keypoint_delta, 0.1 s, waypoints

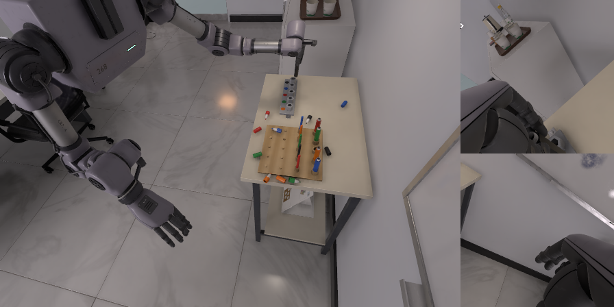R -236 641 296, 0 100 0, 88 0 -47, 96, tips 15 -12 123, 26 105 124, 5 106 125, -16 106 122, -40 102 103. L 269 681 1114, 0 100 0, -34 0 -94, 9, tips 15 -35 124, 21 -57 126, 5 -61 125, -12 -43 56, -28 -40 51. Base. Camera 849, -8 77 63, 100 10 0

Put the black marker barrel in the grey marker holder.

R500499499500501502500501501 L501514543505501508498501492t501487496i499506498m500507497r500500500l500501500 B500500500
